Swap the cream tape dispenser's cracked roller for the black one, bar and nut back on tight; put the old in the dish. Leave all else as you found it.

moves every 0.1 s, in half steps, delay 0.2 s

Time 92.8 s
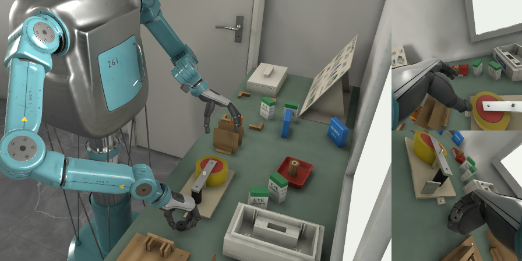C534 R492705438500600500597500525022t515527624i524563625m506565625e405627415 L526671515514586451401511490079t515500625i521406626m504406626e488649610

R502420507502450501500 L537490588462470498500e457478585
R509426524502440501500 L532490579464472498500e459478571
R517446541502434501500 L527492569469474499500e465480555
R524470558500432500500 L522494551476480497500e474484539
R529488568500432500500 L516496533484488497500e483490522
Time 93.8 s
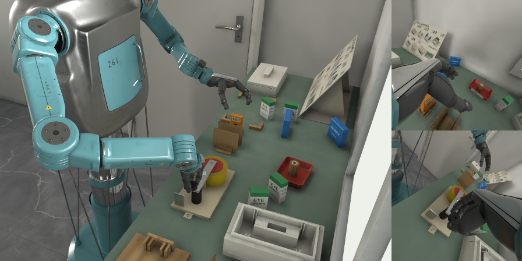C534 R500684460500600500525500597022t515527624i524563625m505565625e433622421 L539666543538558427411500454079t515500625i521406626m504406626e475642635

R526498568498440499500
R522506557498446499500
R519514546499456502500
R512518532499470502500
R508514521500482500500
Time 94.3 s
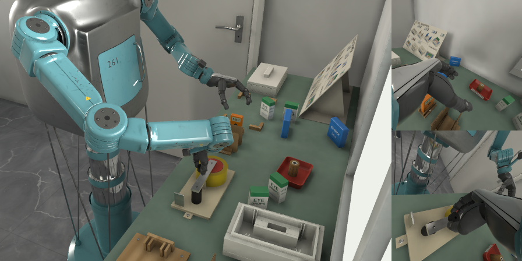C534 R507684476500600500474500597022t515527624i524563625m505565625e450622436 L539666543538558428411500454079t515500625i521406626m504406626e475642634

R505508510498490499500
hold
hold
Rt501519495m501490496
hold
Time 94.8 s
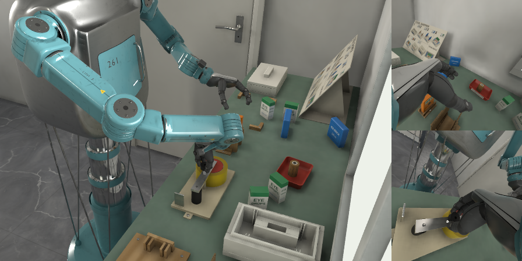C534 R509687481500600499458500591022t515527624i524563625m505565625e457622445 L539666543538558428411500454079t515500625i521406626m504406626e475642634

R498502499
R500506497
R501510498
R500510500
R499510502
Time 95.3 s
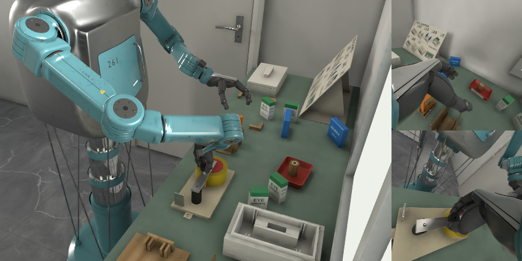C534 R509688480500600499458500591022t515527624i525563625m507565625e457622445 L539666543538558428411500454079t515500625i521406626m504406626e475642635

R500512500
R500514500
R500512500
R500508500
hold
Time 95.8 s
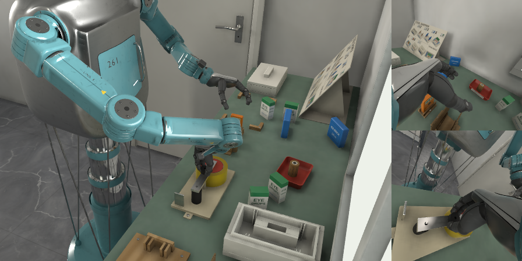C534 R509691481500600499458500591022t515527624i525563625m507565625e457623446 L539666543538558428411500454079t515500625i521406626m504406626e475642635

R500500500
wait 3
Rt503520494
hold
R501500498500506500500
R501502498500546500500
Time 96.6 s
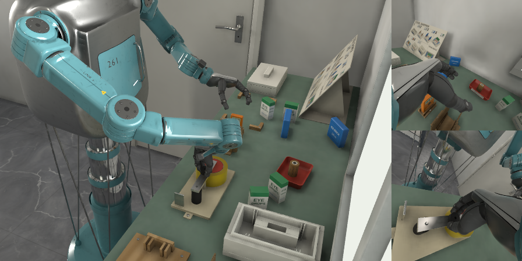C534 R508691481500600499458500591022t515526624i525563625m507565625e457623447 L539666543538558428411500454079t515500625i521406626m504406626e475642635

R501502498500590500500
R500502497500610500500
R500502497501614498500e416518429
R498502499501606498500
R498502499501596498500e437520469
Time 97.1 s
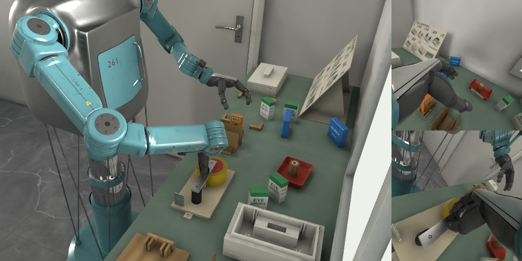C534 R509691481499600499510501599022t515527624i525563625m507565625e445628435 L539666543538558427411500454079t515500625i521406626m504406626e475642635

R498502499502592501500
R498502499500594500500
R498502499500596500500
R498502499501604498500
R498502499500614500500
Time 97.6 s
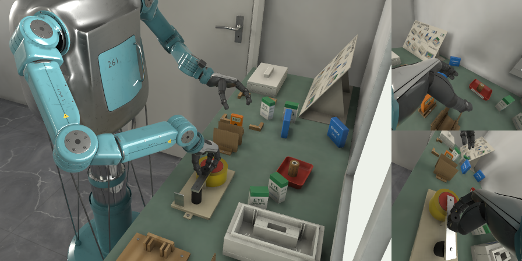C534 R509691481499600500589501546022t515527624i525563625m507566625e428637430 L539666543538558428411500454079t515500625i521406626m504406626e475642635

R498502499498620499500
R498502499497622500500
R497502497499624502500
R497502497499624502500e546520617
R496502499497596500500
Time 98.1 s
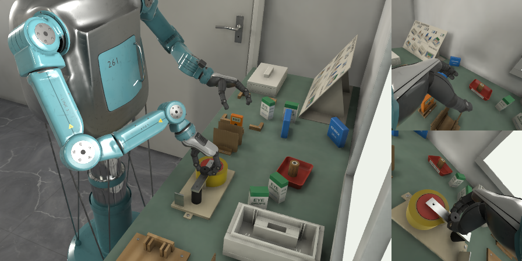C534 R509691481500600502584501446022t515527624i525563625m507566625e430652454 L539666543538558428411500454079t515500625i521406626m504406626e475642634

R496502502497548500500
Rt503519494i497489496
hold
hold
R500500500500500500500
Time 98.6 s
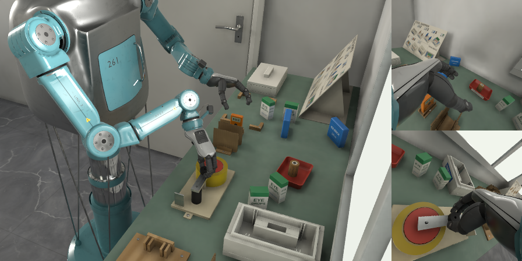C534 R509691481501600501543500410022t516527624i525563625m507566625e435652466 L539666543538558428411500454079t515500625i521406626m504406626e475642634

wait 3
R497500500t501512497i499493498m499494498
R496500502500500503500t500502500i500499500m500499500
Rt500499500i500501500m500501500
R497502500499492502500t500498500i500501500m500501500
R497502500500450500500t500498500i499501500m500502500
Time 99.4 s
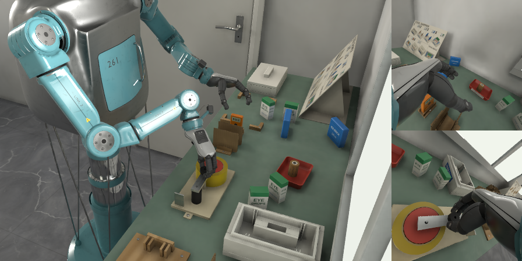C534 R509691481500600501543501410025t517526624i525565626m507567625e435652466 L539666543538558428411500454079t515500625i521406626m504406626e475642634

R497502500500406500500t500498500i499502500m500502500
R498500499500386500500t500497500i499503500m501503500e457478388
R500500500500380500500t500498499i500502499
R500500503503378500500t500499500
R500498503503380500500i500501500
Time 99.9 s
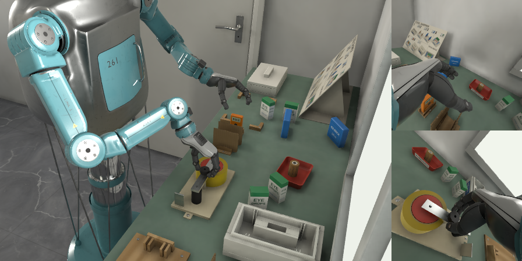C534 R509691481499600500595500467032t517523624i524569626m508570625e427649445 L539666543538558428411500454079t515500625i521406626m504406626e475642635

R500496500503388500500t499500500i500502500m499500499
R500498497503398500500t499500500m499500500
R503498497503404500500
R503498497503408500500e550446483
R504496498502410501500
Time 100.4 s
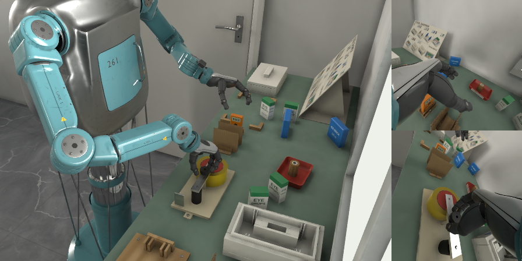C534 R508692481499600499578501562033t516523624i524571625m507571625e430633428 L539666543538558428411500454079t515500625i521406626m504406626e475642634

R504496498502406501500
R503496503503400500500
R502498501501392498500
R502500501500384500500
R502498501500406500500
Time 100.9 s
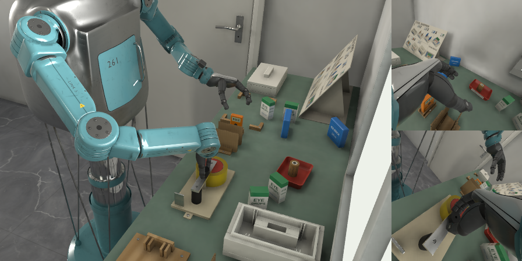C534 R508691481500600500500500600033t516522624i524571625m507571625e447626436 L539666543538558428411500454079t515500625i521406626m504406626e475642634

R502496501500452500500
hold
hold
hold
hold
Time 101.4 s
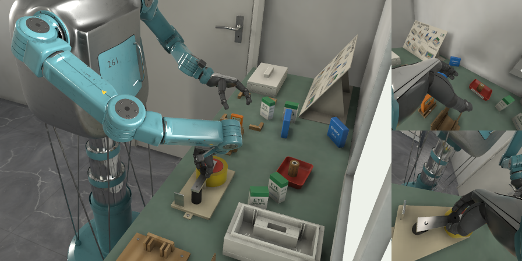C534 R509691481500600501458499591033t516522624i524571625m507571625e457623447 L539666543538558428411500454079t515500625i521406626m504406626e475642634

hold
R500502500
hold
hold
hold
Rt499504500i500496500m500495500
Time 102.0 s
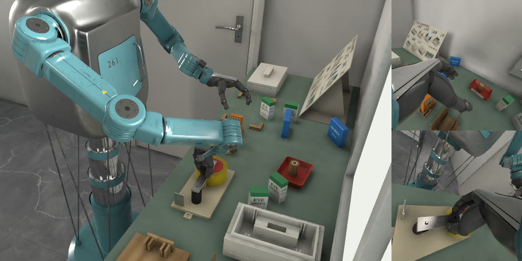C534 R509691481500600500458500591033t516522624i524571625m507571625e457623447 L539666543538558428411500454079t515500625i521406626m504406626e475642635

hold
R498500499500502500500i500496500m500495500
Rt500498500i500496500m500495500
Ri500496500m500499500
R500500500500508500500i500496500
R500500500499550502500i500496500e464508453
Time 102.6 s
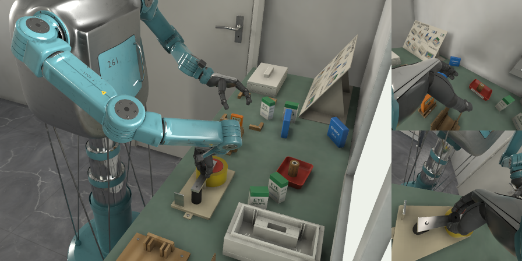C534 R509691481500600500459500591027t515524624i524566625m507566626e456624446 L539666543538558428411500454079t515500625i521406626m504406626e475642635

R501500498499592502500t500504500i500499500m499496499
R500500497500608500500t501512498i499496499m499493498
R500500497501608498500t502519495i498492497m499489496
R501500498501602498500t502519495i498491497m500488495
R501500498501594498500t501519495i498489497m500486495
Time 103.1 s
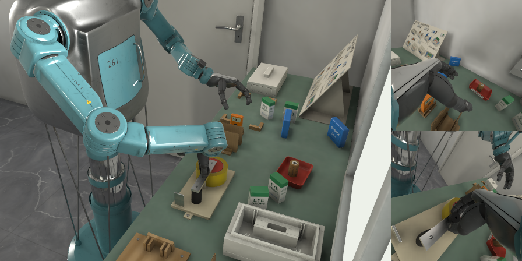C534 R508691481499600499522501598024t515526624i524564625m506566626e441627431 L539666543538558427411500454079t515500625i521406626m504406626e475642635

R500500497501588498500t501518495e452522485
R500500497501588498500
R500500497498592499500
R500500497498598499500
R498500496498610499500
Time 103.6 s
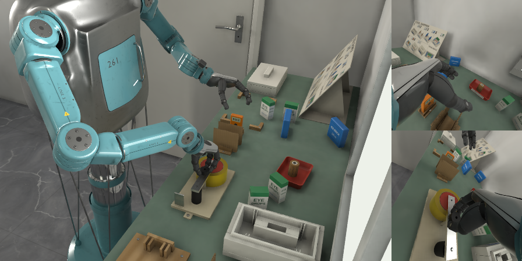C534 R509691481499600501588501548022t515528624i524563625m507566626e429635429 L539666543538558428411500454079t515500625i521406626m504406626e475642635

R498500496498620499500
R498500496498624499500
R497500495499624502500e533542608
R497500495499622502500
R494500498497604500500
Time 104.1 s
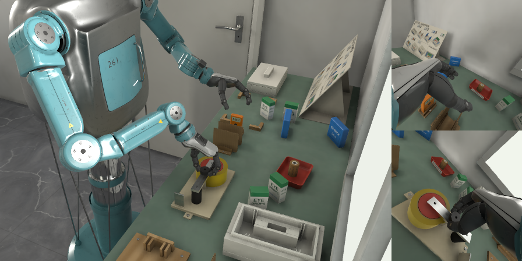C534 R509691481500600502586500449022t516528624i524563626m507566626e430650451 L539666543538558428411500454079t515500625i521406626m504406626e475642634

R493498499496560502500
hold
hold
hold
R497500500500500500500
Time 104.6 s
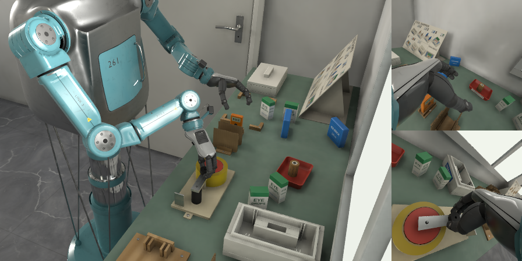C534 R509691481501600501543500410022t517527624i524563626m507565626e436652465 L539666543538558428411500454079t515500625i521406626m504406626e475642634

Rt498518494i498490496
R497498500
hold
R500500500500500500500
hold
hold
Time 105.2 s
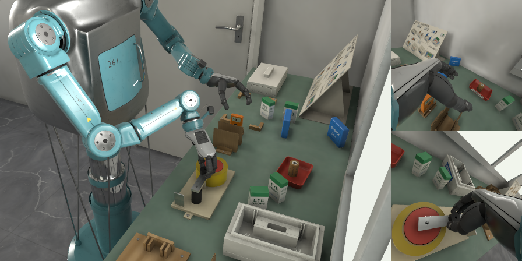C534 R510692481501600501543500410022t516527624i524562625m507565626e436652465 L539666543538558428411500454079t515500625i521406626m504406626e475642635

hold
R500500500i499492498
hold
hold
hold
R496498499t499517496i498493498m499488495
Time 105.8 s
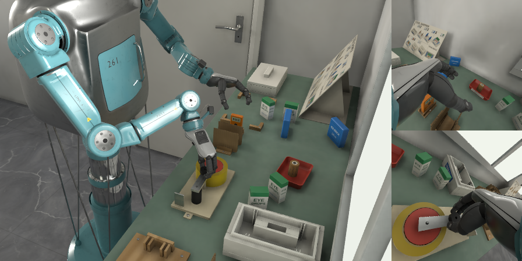C534 R510692481501600501543500410022t516526624i524562625m507565626e436652465 L539666543538558428411500454079t515500625i521406626m504406626e475642635

R493498499500498503500t500508498i499497499m500495498
R493498499t500499500i500500499m501500500
R493498499499492502500i500501500m500501500
R494500500500452500500t499498500i500501500m500501500
R497500500500408500500t499498500i500501500m499502500
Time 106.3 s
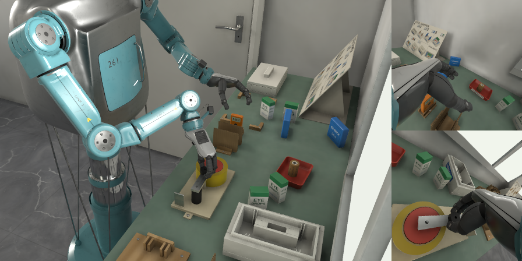C534 R509691481500600501544501410025t516525624i525564625m507567626e436652465 L539666543538558428411500454079t515500625i521406626m504406626e475642635

R497500500500384500500t500496500i500502500m500503500e456476387
R499500502500378500500t500497500i499502499m500503499
R499500502502378501500t500499500i499501499
R499500502502380501500t500501500m500501500
R498498499503388500500
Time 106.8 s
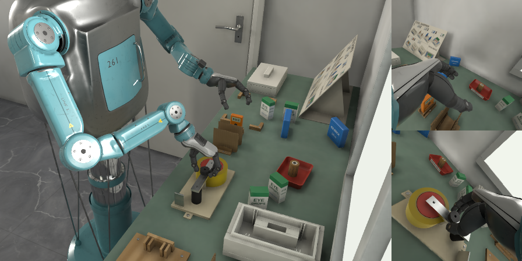C534 R509692481499600499598500478032t516522624i525568625m507570626e427648444 L539666543538558428411500454079t515500625i521406626m504406626e475642635

R500498497504398501500i500499500
R501498498504404501500
R501498498503408500500e549444484
R503498497501410498500
R504498498500406500500
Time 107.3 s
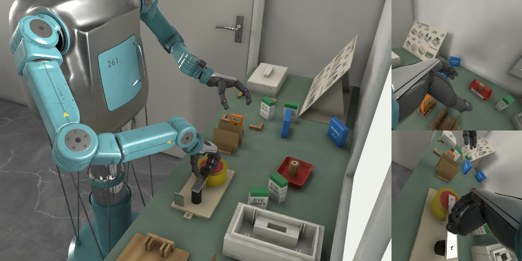C534 R508692481499600499567501574031t516523624i524568625m507571626e433629427 L539666543538558428411500454079t515500625i521406626m504406626e475642634

R502498501502400501500
R502498501502392501500
R502500501500384500500
R500498503500406500500i500503500m500501499
R500496503499452502500
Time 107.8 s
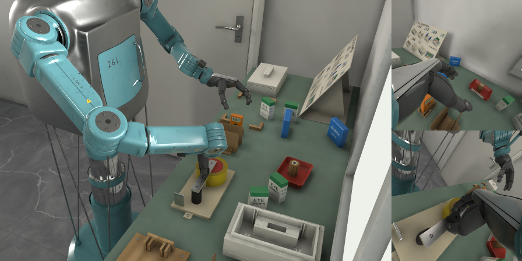C534 R509692480500600500489500599031t516523624i524568625m507571626e447625436 L539666543538558428411500454079t515500625i521406626m504406626e475642634

hold
Rt499500500
hold
Rt499504500i500496500m500495500
R501502498
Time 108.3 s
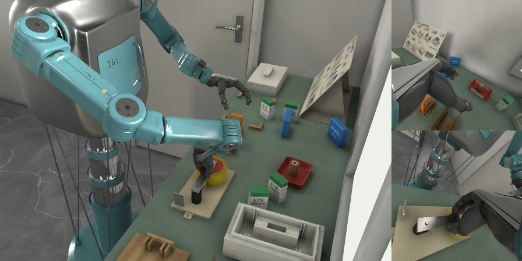C534 R509691481500600500458500591033t515523624i524571625m507572625e457623447 L539666543538558428411500454079t515500625i521406626m504406626e475642634

Rt500501500m500495500
R498500499500502500500t500498500i500496500m500495500
Rm499500500
Ri500496500
R501502498500526500500i499496500
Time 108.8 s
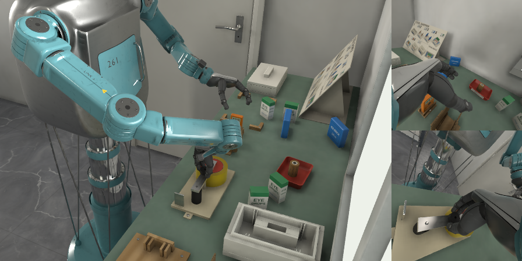C534 R509691481500600500459500591028t515523624i524566625m507566626e457623446 L539666543538558428411500454079t515500625i521406626m504406626e475642634

R501502498500572500500t501505500i499499500m500496499e445514433
R500500497501604498500t501513498i499495499m500492498
R500500497501610498500t502520495i498492497m500489496
R501500498501606498500t502518495i498491497m500488496
R501500498501598498500t502518494i498489496m500486495
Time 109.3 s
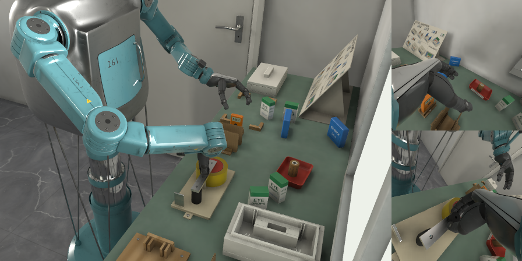C534 R508691481499600499512501599024t515527624i524565626m506567626e447625435 L539666543538558428411500454079t515500625i521406626m504406626e475642635

R500500497501590498500
R498500499501588498500t501518495
R498500499501588498500i498489497
R498500499500590500500
R500500497500600500500
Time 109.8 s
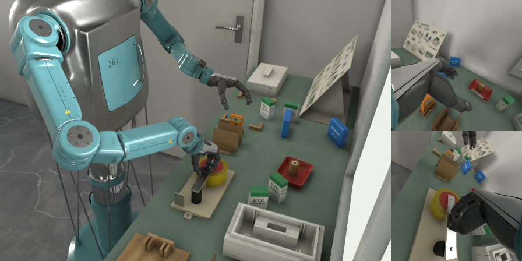C534 R509692481499600500587501549022t515528624i524564625m507566626e430631427 L539666543538558428411500454079t515500625i521406626m504406626e475642635

R500500497498614499500
R498500496498622499500
R498500496498624499500
R498500496498624499500
R497500497497622500500e546524615
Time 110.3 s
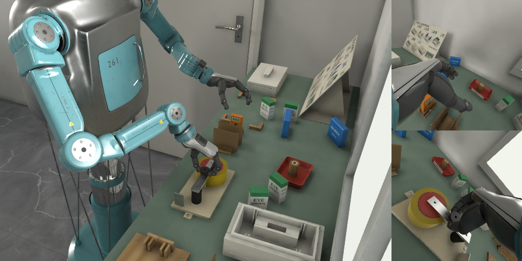C534 R509692481500600501587501451022t516527624i524564625m507566626e430648446 L539666543538558428411500454079t515500625i521406626m504406626e475642634

R496498499497586500500
R496498499497538500500
R496498499499510502500
hold
R500500500500500500500
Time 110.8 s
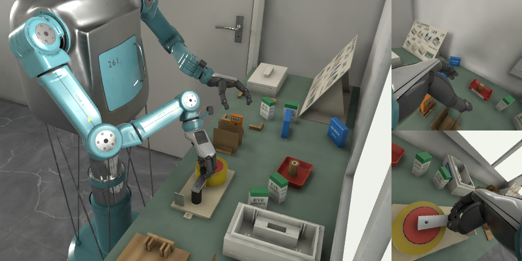C534 R509692481501600501543500410022t517527624i524564625m507565626e437651463 L539666543538558428411500454079t515500625i521406626m504406626e475642634

hold
hold
hold
hold
R500500500
hold
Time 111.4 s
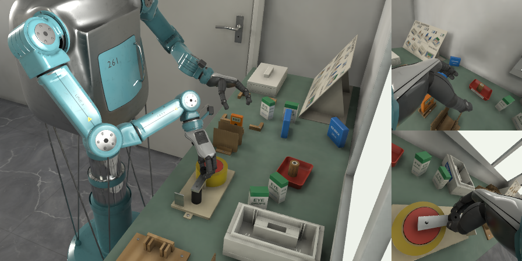C534 R509692481501600501543500410022t516527624i524563625m507565626e437651463 L539666543538558428411500454079t515500625i521406626m504406626e475642635

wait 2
R497500500t500512497i499494498m499493497
R496498499t500502500i500499500m500499500
R496498499499498502500t500499500i500501500m500501500
R496500499499490502500t500498500i500501500m500501500
R497500500500450500500t499498500i499502500m500502500
R498500499500408500500t500498500i499502500m500502500
R498500499500386500500t500496500i500503500m500504500e459474389
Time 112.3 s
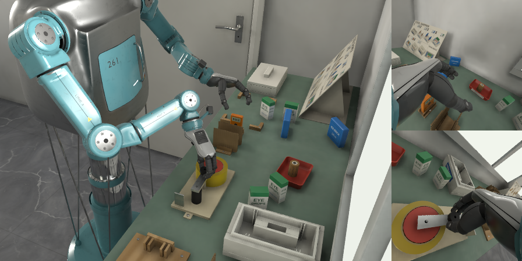C534 R509691481500600500546500411026t517525625i525566626m507567626e436651462 L539666543538558428411500454079t515500625i521406626m504406626e475642635

R500500500500380500500t500497499i500503499
R499500502502378501500t500499499i500502499
R499498502503380500500i500502500e493432411
R500498500503390500500t499501500
R501498498503402500500m500500499
